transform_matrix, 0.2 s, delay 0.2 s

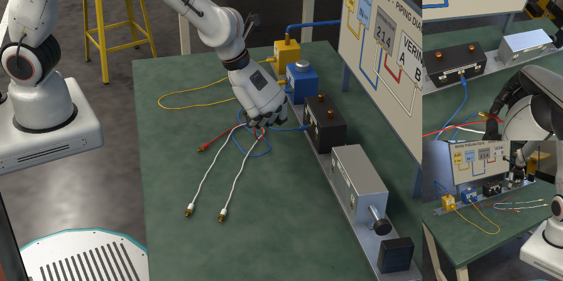R 549 -298 959, 10 39 -91, 42 -85 -32, 0, tips 24 52 154, 26 79 157, 9 64 89, -14 61 80, -31 59 72. Base. Camera -57 -1378 1778, 32 75 -58, 91 -42 -4
matrix: 0.902 0.420 0.101 0.549 0.351 -0.849 0.394 -0.298 0.251 -0.320 -0.914 0.959; gripper: 0.000; thumb: 0.024 0.052 0.154; index: 0.026 0.079 0.157; middle: 0.009 0.064 0.089; ring: -0.014 0.061 0.080; little: -0.031 0.059 0.072
base: 0.000 0.000 0.000

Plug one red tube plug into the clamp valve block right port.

matrix: 0.969 0.089 0.229 0.568 0.022 -0.960 0.280 -0.316 0.245 -0.266 -0.932 0.936; thumb: 0.025 0.061 0.150; index: 0.027 0.070 0.152; middle: 0.009 0.063 0.089; ring: -0.015 0.061 0.080; little: -0.030 0.059 0.073
